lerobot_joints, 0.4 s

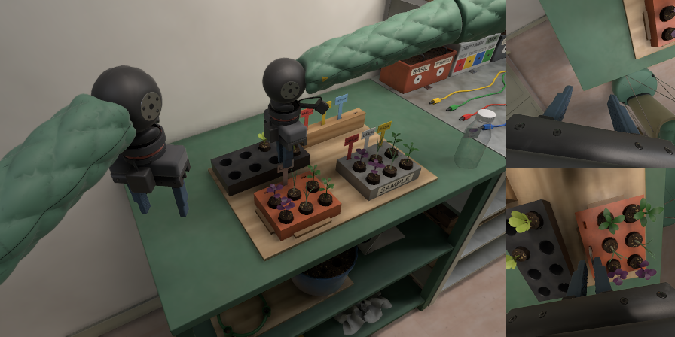R joints 113 17 -107 102 -70 77 -15, 698 107 131, 0 0 -100, -100 -7 0, 13. L joints 132 74 -112 125 110 -99 19, 567 402 236, 0 0 -100, -52 -86 0, 60. Torso joints 557. Camera 124 388 670, 71 -25 -66, -38 -92 -6
{"right_j1.pos": 113.2, "right_j2.pos": 17.4, "right_j3.pos": -106.6, "right_j4.pos": 101.8, "right_j5.pos": -70.4, "right_j6.pos": 76.9, "right_j7.pos": -15.0, "right_grip.pos": 11, "left_j1.pos": 132.5, "left_j2.pos": 73.8, "left_j3.pos": -112.3, "left_j4.pos": 124.8, "left_j5.pos": 109.6, "left_j6.pos": -99.0, "left_j7.pos": 19.1, "left_grip.pos": 54, "t1.pos": 557.1}

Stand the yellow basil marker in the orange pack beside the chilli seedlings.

{"right_j1.pos": 115.3, "right_j2.pos": 21.6, "right_j3.pos": -105.9, "right_j4.pos": 98.2, "right_j5.pos": -67.9, "right_j6.pos": 81.2, "right_j7.pos": -22.4, "right_grip.pos": 16, "left_j1.pos": 132.5, "left_j2.pos": 73.7, "left_j3.pos": -112.2, "left_j4.pos": 124.7, "left_j5.pos": 109.6, "left_j6.pos": -99.0, "left_j7.pos": 19.1, "left_grip.pos": 54, "t1.pos": 555.8}
